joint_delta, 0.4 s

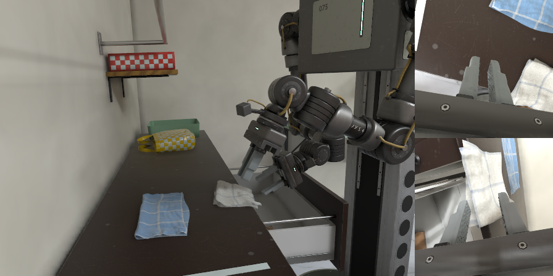R joints -6 0 -70 88 74 -16 -81, 384 -38 830, 92 -8 -38, 37 -13 92, 40. L joints 13 -8 -9 108 -18 -94 13, 546 114 940, 45 -15 -88, -24 -97 4, 14. Torso joints 860. Base. Camera 896 662 1162, -41 -89 -20, -90 43 -4

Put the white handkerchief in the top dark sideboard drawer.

R484435551406477577510500 B500500500
